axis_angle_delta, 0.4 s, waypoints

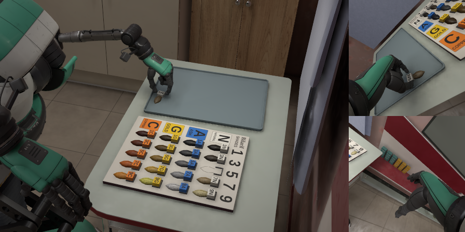R 420 -350 328, 0 0 -100, 100 0 0, 96, tips 15 -12 123, 21 106 124, 4 106 125, -13 107 122, -28 104 102. L 388 435 28, 4 1 -100, -100 7 -4, 16, tips 15 -25 124, 15 -69 125, 7 -43 74, -10 -40 66, -21 -39 59. Base. Camera 752 -830 950, -19 76 -62, 97 26 2

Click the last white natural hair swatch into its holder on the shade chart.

right position: 0.0 0.0 0.0
left position: 0.0 0.1 -0.6; rotation: 0.00 0.00 -1.00 4.5; gripper: 0.7; thumb: 0.1 -0.8 -0.1; index: 0.0 0.7 -0.1; middle: 0.0 0.0 0.0; ring: 0.0 0.0 0.0; little: 0.0 0.0 0.0
base: 0.0 0.0 0.0
